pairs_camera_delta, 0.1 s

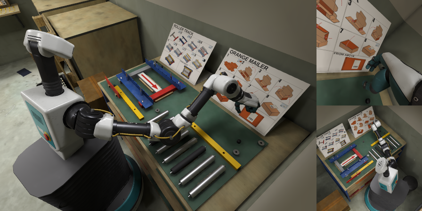R 415 22 794, 23 66 71, 97 -17 -15, 35, tips 15 22 124, 24 72 125, 7 71 125, -10 40 66, -21 39 60. Base. Camera 757, -6 -68 -73

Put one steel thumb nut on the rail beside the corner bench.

position x=+15 y=+19 z=-18 rotation rx=+0.1 ry=+1.0 rz=+1.2 thumb thumb_x=+0 thumb_y=+0 thumb_z=+0 index index_x=+0 index_y=+0 index_z=+0 middle middle_x=+0 middle_y=+0 middle_z=+0 ring ring_x=+0 ring_y=+0 ring_z=+0 little little_x=+0 little_y=+0 little_z=+0 | base forward=+0 left=+0 turn_left=+0.0
